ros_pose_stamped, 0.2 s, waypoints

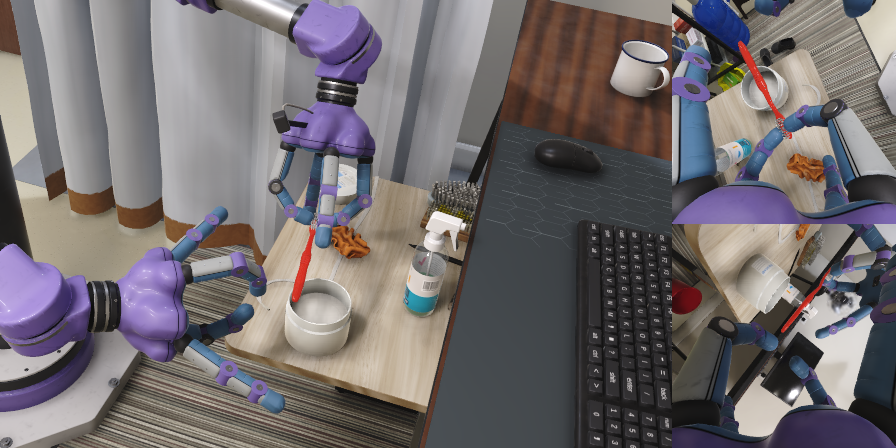R 706 -106 140, 60 76 -24, 28 8 96, 30, tips 0 -25 163, 146 0 158, 0 25 163, -146 0 157. L 684 78 125, 19 -50 -84, -86 -50 11, 7, tips 0 13 162, 125 0 173, 0 -14 162, -116 0 177. Camera 1061 -666 849, -32 69 -65, 86 49 10
right_pose: {position: {x: 0.7061, y: -0.1062, z: 0.1402}, orientation: {x: 0.321, y: 0.719, z: 0.597, w: 0.153}}
right_gripper: {position: 0.0301}
right_thumb: {thumb_x: 0.0000, thumb_y: -0.0249, thumb_z: 0.1629}
right_index: {index_x: 0.1459, index_y: 0.0000, index_z: 0.1577}
right_middle: {middle_x: -0.0001, middle_y: 0.0247, middle_z: 0.1628}
right_ring: {ring_x: -0.1462, ring_y: 0.0000, ring_z: 0.1572}
left_pose: {position: {x: 0.6836, y: 0.0781, z: 0.1251}, orientation: {x: 0.839, y: -0.466, z: 0.214, w: 0.182}}
left_gripper: {position: 0.0068}
left_thumb: {thumb_x: 0.0000, thumb_y: 0.0129, thumb_z: 0.1623}
left_index: {index_x: 0.1253, index_y: 0.0003, index_z: 0.1726}
left_middle: {middle_x: 0.0004, middle_y: -0.0135, middle_z: 0.1624}
left_ring: {ring_x: -0.1155, ring_y: -0.0003, ring_z: 0.1768}

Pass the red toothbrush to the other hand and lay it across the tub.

right_pose: {position: {x: 0.7114, y: -0.0989, z: 0.1385}, orientation: {x: 0.330, y: 0.724, z: 0.588, w: 0.146}}
right_gripper: {position: 0.0306}
right_thumb: {thumb_x: 0.0000, thumb_y: -0.0249, thumb_z: 0.1630}
right_index: {index_x: 0.1466, index_y: 0.0000, index_z: 0.1574}
right_middle: {middle_x: -0.0001, middle_y: 0.0254, middle_z: 0.1630}
right_ring: {ring_x: -0.1465, ring_y: -0.0003, ring_z: 0.1579}
left_pose: {position: {x: 0.6919, y: 0.0529, z: 0.1286}, orientation: {x: 0.827, y: -0.498, z: 0.201, w: 0.166}}
left_gripper: {position: 0.0000}
left_thumb: {thumb_x: 0.0000, thumb_y: 0.0064, thumb_z: 0.1578}
left_index: {index_x: 0.1197, index_y: 0.0003, index_z: 0.1754}
left_middle: {middle_x: 0.0009, middle_y: -0.0030, middle_z: 0.1549}
left_ring: {ring_x: -0.1156, ring_y: -0.0003, ring_z: 0.1767}
